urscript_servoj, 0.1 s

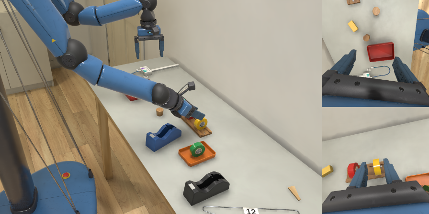R joints 9 21 47 48 -25 120, 688 -243 893, 77 19 -61, 24 -97 0, 42. L joints -20 24 84 1 -106 106, 552 41 1035, 3 -3 -100, -100 7 -3, 94. Torso joints 845. Base. Camera 296 -1163 1578, 21 80 -56, 97 -24 2
servoj([0.1600, 0.3595, 0.8229, 0.8375, -0.4373, 2.1012]) # right
rq_move(142) # right
servoj([-0.3450, 0.4189, 1.4720, 0.0226, -1.8498, 1.8566]) # left
rq_move(0) # left
set_torso([0.845])
set_base([0.000, 0.000, 0.0000])

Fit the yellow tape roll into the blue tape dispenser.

servoj([0.1500, 0.4734, 0.5778, 1.0948, -0.3600, 1.8222]) # right
servoj([-0.3452, 0.4174, 1.4751, 0.0227, -1.8512, 1.8568]) # left
set_base([0.000, 0.000, -0.0001])
